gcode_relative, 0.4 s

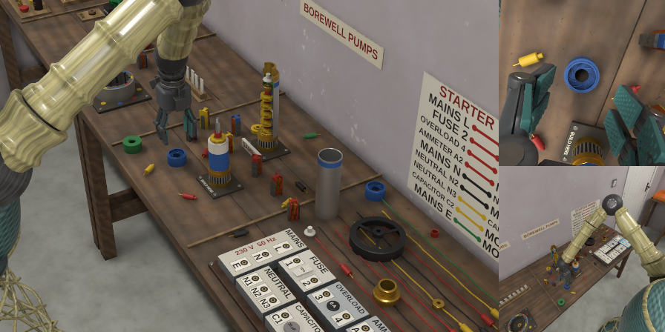R 659 -41 100, -1 0 -100, 97 -26 -1, 66. Base. Camera -386 -1409 1248, 56 58 -59, 72 -70 -1

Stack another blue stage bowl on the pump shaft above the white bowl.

G91 G1 X-0.5 Y3.2 Z-28.0
